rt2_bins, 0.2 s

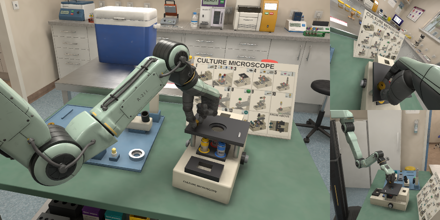R 475 -484 168, 1 -2 -100, 58 -81 2, 6, tips 14 39 147, 22 73 149, 8 54 85, -14 50 76. Camera -233 -367 561, 89 -2 -45, -1 -100 3

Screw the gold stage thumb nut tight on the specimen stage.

0 129 129 128 128 128 128 217 127 125 128 129 131 128 128 128 128 128 128 128
